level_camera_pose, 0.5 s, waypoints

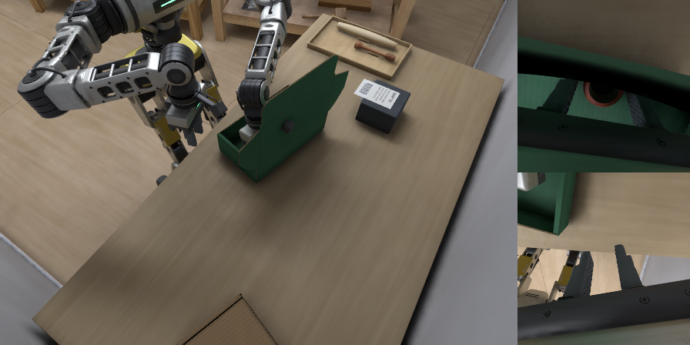R -153 636 515, 0 100 0, -28 0 -96, 30. L 24 775 553, 18 97 -19, -73 0 -69, 62. Base. Camera 1696, 0 84 54, 100 0 0
R462659379500600500472500404030 L506694388518597481427500431062 B500500500

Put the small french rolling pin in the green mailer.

L506682388
